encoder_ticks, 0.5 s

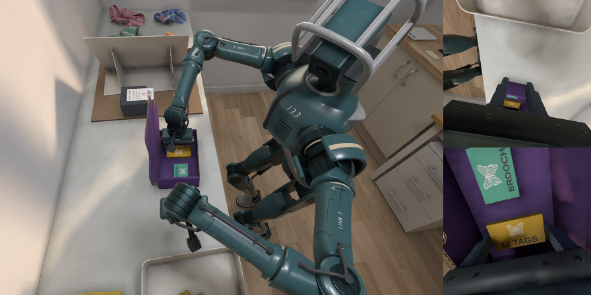R joints 96 18 -113 90 -84 69 -20, 466 -50 21, 0 0 -100, 100 -1 0, 97. L joints 117 62 -111 103 115 -82 -53, 442 268 182, -1 -26 -97, 100 -1 -1, 34. Torso joints 355. Base. Camera 432 497 815, -15 -57 -81, -99 12 10
3142,2251,763,3071,1096,2835,1824,97,3375,2754,790,3219,3353,1121,1450,34,355,0,0,2048

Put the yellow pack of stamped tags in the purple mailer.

3139,2251,762,3071,1093,2831,1825,110,3375,2754,790,3219,3353,1120,1450,34,355,0,0,2048
